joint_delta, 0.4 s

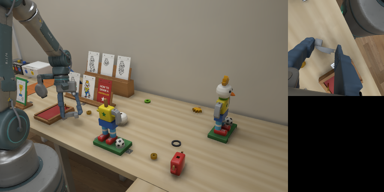R joints -59 15 130 -5 54 -19, 207 263 820, -10 -31 -95, -99 14 6, 59. Torso joints 28. Camera 258 -709 1329, 29 86 -43, 94 -33 -3

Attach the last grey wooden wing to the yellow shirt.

R649437511509386358492
